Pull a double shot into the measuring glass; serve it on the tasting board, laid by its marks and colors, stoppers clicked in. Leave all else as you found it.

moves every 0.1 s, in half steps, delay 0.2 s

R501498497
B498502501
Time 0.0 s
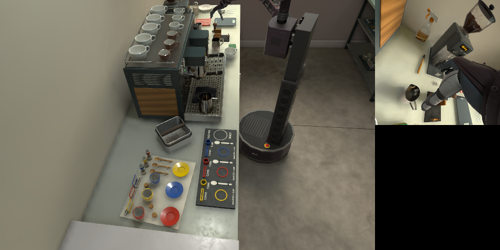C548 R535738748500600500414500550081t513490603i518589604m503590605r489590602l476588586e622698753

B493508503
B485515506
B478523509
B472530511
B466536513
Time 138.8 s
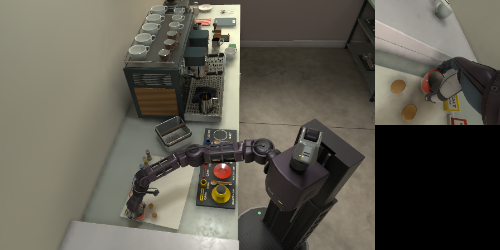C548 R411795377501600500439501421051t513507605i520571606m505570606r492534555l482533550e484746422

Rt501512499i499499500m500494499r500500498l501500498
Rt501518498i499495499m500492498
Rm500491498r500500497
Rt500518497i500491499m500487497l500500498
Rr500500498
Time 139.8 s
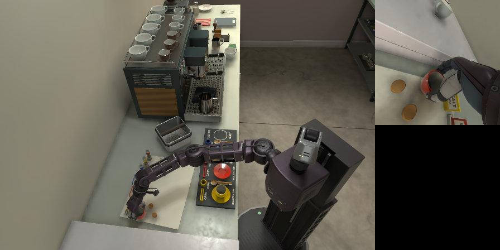C548 R411795377501600500439501421048t513509605i520569605m506569605r492533551l482533546e484745423

R563448530500488500500e521476595
R583466542500484500500r500501498l500500498e529482607
R596484549500480500500
R601494550499478498500
R602496552499478498500
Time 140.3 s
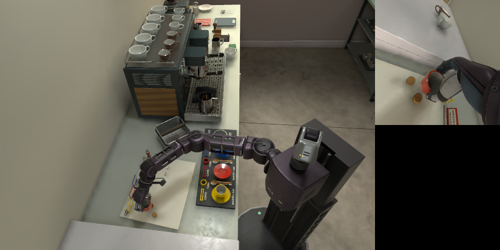C548 R425783384500600500447500415048t513509604i520569605m506569605r492534548l482534543e490739447

R602498552499478498500
R602498552502478499500t501519498r500501500l500501500
R601498550502478499500
R603498549499478498500
R602500552499478498500
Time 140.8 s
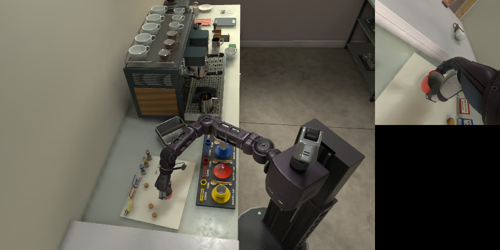C548 R451783398499600501464500407048t513509605i520569605m506569605r492535548l482535543e506738470

R602498552501478497500r499501499
R602498552501478497500
R601498550499478498500
R600500551500480500500e591482543
R600500551502480499500e594486536
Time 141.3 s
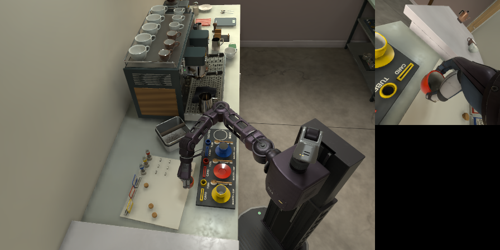C548 R478783412499600500483500402048t513509605i520569605m506569605r491536547l482535543e526733485

R600500551501478497500e597486530
R600500551501478497500e603486524
R600502551499478498500e609490517
R596506549500478500500e603492506
R577514538502482499500e580494501
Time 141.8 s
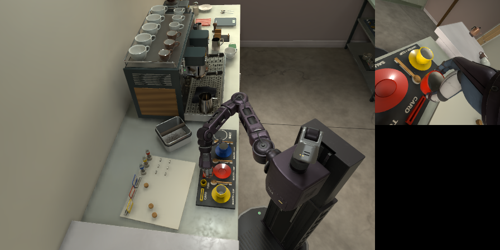C548 R504783426499600500501500400048t513509605i520569605m506569605r491536547l482535543e553729492

R553520526501488497500t502519498
R524516512
hold
R501500497
hold
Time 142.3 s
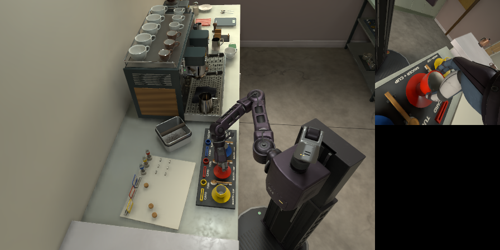C548 R519787434500600500512500401048t513509605i520569605m506569605r491536547l482535543e566729492

hold
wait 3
R496500497
R494502497
hold
hold
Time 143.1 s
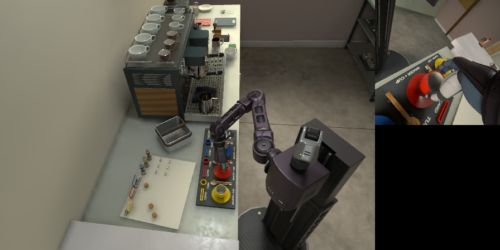C548 R518787434500600500512500401048t514509605i520569605m506569605r491536547l482535543e565729492

R501498497
hold
R499508498501500502500
R497522499503500501500
R497526499503500501500t500519497
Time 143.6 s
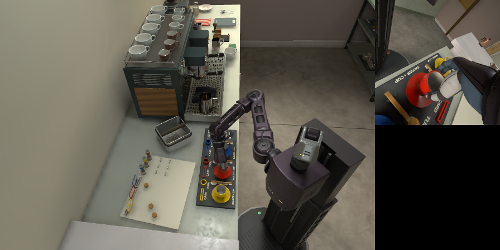C548 R518788434500600500512500401048t514509605i520569605m506569605r491536547l482535543e565729492

R499524498
R499514498
hold
hold
R501500497
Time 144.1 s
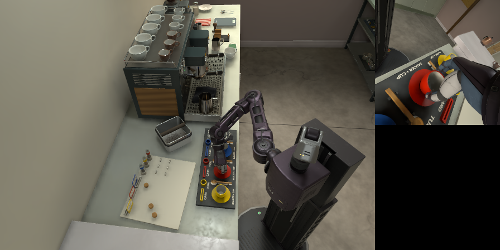C548 R518792434499600501512501401048t513509605i521569605m506569605r491536547l482535543e563729492

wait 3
Rt500510499i499496500m500494499
Rt500499500i500499500m500499500
Rt500498500i500502500m500502500
Rt500496500i500504500m500504500
Rt500491500i500511500m500511500r500500501l500500501
Rt500490500i500511500m500512500r501497503l501498502
